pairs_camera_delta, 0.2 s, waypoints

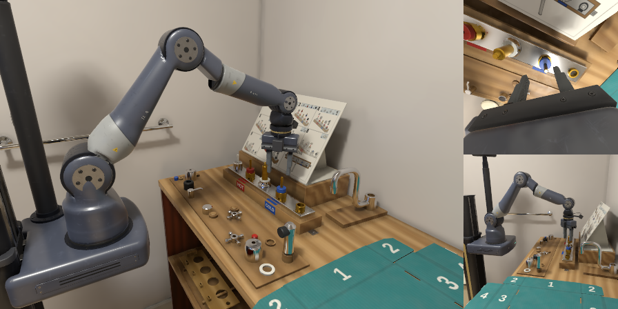R 155 50 943, 1 94 34, 93 11 -34, 52. Base. Camera 510, -1 -94 -34

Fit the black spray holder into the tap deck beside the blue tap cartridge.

position x=-31 y=-34 z=+2 rotation rx=-0.1 ry=-11.8 rz=-4.1 | base forward=+0 left=+0 turn_left=+0.0
